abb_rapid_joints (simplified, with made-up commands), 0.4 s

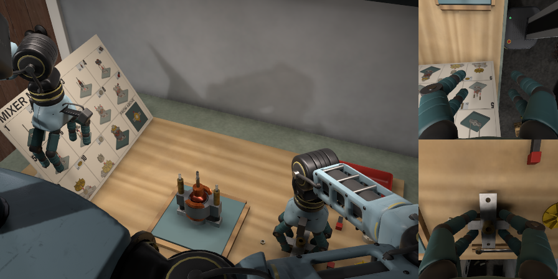R joints 89 66 -109 105 -96 71 -47, 447 -317 48, 0 0 -100, -6 -100 0, 36, tips 18 -26 131, 19 26 131, -19 26 131, -19 -26 131. L joints 103 59 -94 124 -81 92 -119, 391 193 215, 1 0 -100, -100 6 -1, 74, tips 18 45 131, 19 -45 131, -19 -45 131, -19 45 131. Torso joints 754. Base. Camera -116 -324 780, 72 27 -64, 34 -94 -1
T_ROB_R: MoveAbsJ [88.8,66.3,-108.6,104.6,-95.8,71.0,-47.0], v10, fine, tool0;
T_ROB_R: g_MoveTo 35.9;
T_ROB_R: Set_thumb [18.4,-26.2,131.1];
T_ROB_R: Set_index [18.6,25.8,130.9];
T_ROB_R: Set_middle [-18.6,25.8,131.1];
T_ROB_R: Set_ring [-18.6,-25.7,131.0];
T_ROB_L: MoveAbsJ [103.1,59.0,-93.8,123.6,-80.6,92.1,-118.6], v10, fine, tool0;
T_ROB_L: g_MoveTo 74.2;
T_ROB_L: Set_thumb [18.4,45.2,131.0];
T_ROB_L: Set_index [18.6,-45.2,131.0];
T_ROB_L: Set_middle [-18.6,-45.0,131.0];
T_ROB_L: Set_ring [-18.6,45.1,131.0];
Set_torso [754.3];
Set_base [0.0,0.0,0.0];

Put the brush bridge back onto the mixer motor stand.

T_ROB_R: MoveAbsJ [88.6,66.3,-108.6,104.6,-96.1,70.7,-46.9], v10, fine, tool0;
T_ROB_R: g_MoveTo 29.5;
T_ROB_R: Set_thumb [18.4,-21.2,131.1];
T_ROB_R: Set_index [18.6,20.8,130.9];
T_ROB_R: Set_middle [-18.6,20.8,131.1];
T_ROB_R: Set_ring [-18.6,-20.7,131.0];
T_ROB_L: g_MoveTo 74.6;
T_ROB_L: Set_thumb [18.2,45.6,130.5];
T_ROB_L: Set_index [18.6,-45.5,131.0];
T_ROB_L: Set_middle [-18.6,-45.0,130.9];
Set_base [-0.2,-0.2,0.0];
